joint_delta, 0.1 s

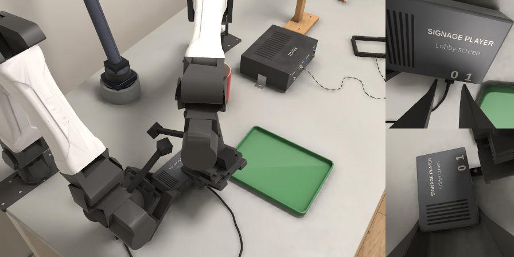R joints 4 10 136 33 50 91, 305 -141 18, -3 64 -77, 100 5 0, 65. L joints 52 51 52 69 102 52, 358 -82 25, 25 3 -97, -2 100 2, 32. Camera 673 -446 695, -47 50 -73, 74 67 -1

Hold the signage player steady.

R499502499500498499490 L500500510490500500500
